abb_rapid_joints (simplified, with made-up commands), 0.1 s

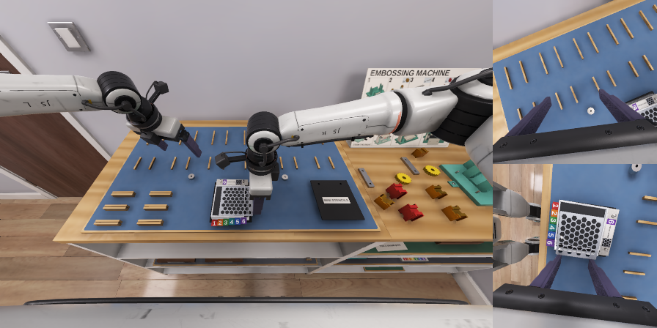R joints 94 18 -105 106 -90 76 -2, 387 -32 898, 1 0 -100, 100 -1 1, 67. L joints 109 47 -119 103 -94 57 41, 548 225 952, 33 -9 -94, -26 -97 0, 120. Torso joints 389. Base. Head 0 50. Camera 147 0 1353, 64 0 -77, 0 -100 0
T_ROB_R: MoveAbsJ [94.2,18.5,-104.9,105.8,-90.2,75.9,-2.4], v10, fine, tool0;
T_ROB_R: g_MoveTo 67.5;
T_ROB_L: MoveAbsJ [109.4,47.5,-119.1,102.6,-93.6,57.4,41.3], v10, fine, tool0;
T_ROB_L: g_MoveTo 119.7;
Set_torso [388.8];
Set_base [0.0,0.0,0.0];
Set_head [0.0,50.1];

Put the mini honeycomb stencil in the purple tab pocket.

T_ROB_R: MoveAbsJ [93.9,16.6,-104.5,104.4,-90.0,76.0,-1.8], v80, fine, tool0;
Set_base [-0.1,0.0,0.0];
Set_head [0.1,50.0];
